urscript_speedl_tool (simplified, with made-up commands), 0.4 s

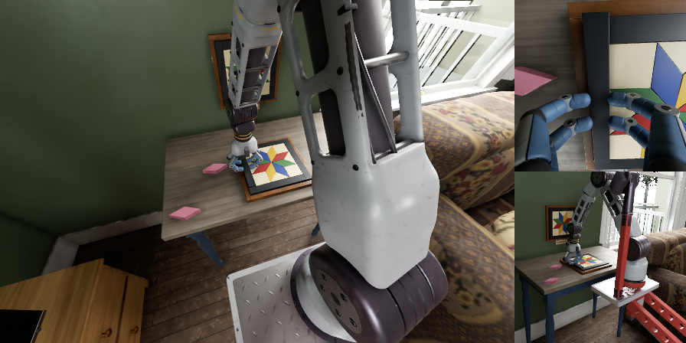R -48 513 461, -1 100 1, 96 0 29, 21, tips 18 -20 130, 18 18 130, -18 18 131, -18 -19 131. Camera 541, 0 76 64, 100 0 0

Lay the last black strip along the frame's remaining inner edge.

speedl(in_tool([0.001, 0.001, -0.022, 0.00, 0.00, 0.00]), a=5)
rq_move(195)
set_thumb([0.000, -0.016, 0.003])
set_index([0.000, 0.020, 0.003])
set_middle([0.000, 0.020, 0.001])
set_ring([0.000, -0.019, 0.003])
